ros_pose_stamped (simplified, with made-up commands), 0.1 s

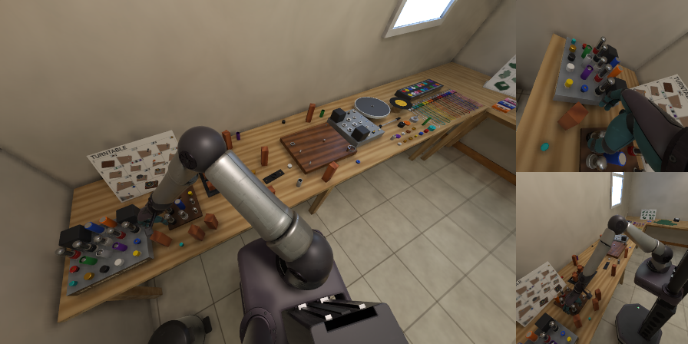R 363 519 170, -1 0 -100, 24 97 -1, 67, tips 15 6 124, 24 88 125, 6 88 125, -10 40 67, -21 39 60. Base. Camera 13 140 925, 56 -13 -82, -23 -97 0
pose: {position: {x: 0.3627, y: 0.5187, z: 0.1697}, orientation: {x: -0.120, y: -0.993, z: 0.002, w: 0.004}}
gripper: {position: 0.0671}
thumb: {thumb_x: 0.0148, thumb_y: 0.0059, thumb_z: 0.1245}
index: {index_x: 0.0237, index_y: 0.0879, index_z: 0.1253}
middle: {middle_x: 0.0060, middle_y: 0.0881, middle_z: 0.1252}
ring: {ring_x: -0.0098, ring_y: 0.0398, ring_z: 0.0666}
little: {little_x: -0.0215, little_y: 0.0387, little_z: 0.0599}
base: {forward: 0.0000, left: 0.0000, turn_left: 0.000}

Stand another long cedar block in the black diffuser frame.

pose: {position: {x: 0.3362, y: 0.5387, z: 0.1537}, orientation: {x: -0.218, y: -0.976, z: -0.001, w: 0.000}}
thumb: {thumb_x: 0.0149, thumb_y: 0.0060, thumb_z: 0.1245}
index: {index_x: 0.0237, index_y: 0.0887, index_z: 0.1253}
middle: {middle_x: 0.0060, middle_y: 0.0885, middle_z: 0.1252}
ring: {ring_x: -0.0099, ring_y: 0.0398, ring_z: 0.0665}
little: {little_x: -0.0213, little_y: 0.0387, little_z: 0.0599}
